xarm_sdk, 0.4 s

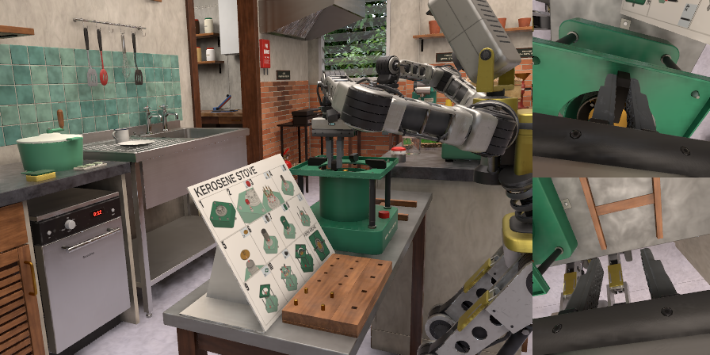R 356 -211 1041, 0 0 -100, 2 -100 0, 45. L 412 170 994, 0 0 -100, 100 1 0, 13. Base. Camera 35 1324 1207, 44 -87 -20, -90 -44 -4
right.set_servo_cartesian([356.2, -211.5, 1041.5, 179.8, 0.1, 1.1])
right.set_gripper_position(345)
left.set_servo_cartesian([411.8, 169.9, 993.9, -179.9, 0.1, 90.7])
left.set_gripper_position(101)
base.move(0.0, 0.0, 0.0)

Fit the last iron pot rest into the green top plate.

left.set_servo_cartesian([411.9, 169.5, 981.9, -180.0, 0.1, 90.7])
left.set_gripper_position(1)
